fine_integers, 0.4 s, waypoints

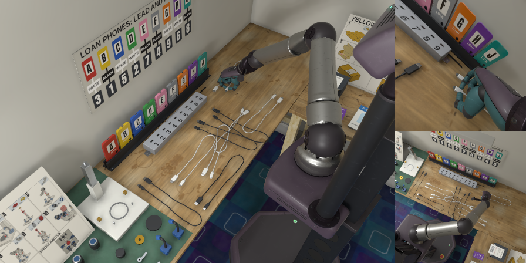R 620 -236 27, 0 0 -100, 96 29 0, 1, tips 18 35 106, 18 57 108, 7 44 63, -10 41 57, -22 41 51. Base. Camera -126 756 1168, 45 -47 -76, -72 -69 0
62001,-23592,2658,-18761,-25166,-8,138,1750,3452,10605,1840,5744,10762,650,4437,6324,-1034,4131,5671,-2177,4130,5145,0,0,0

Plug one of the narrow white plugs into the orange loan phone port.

60934,-22846,6850,-19679,-26630,2604,0,1950,5252,9605,2193,4093,9663,652,4443,6328,-1020,4316,5586,-2152,4170,5093,-2,-5,0
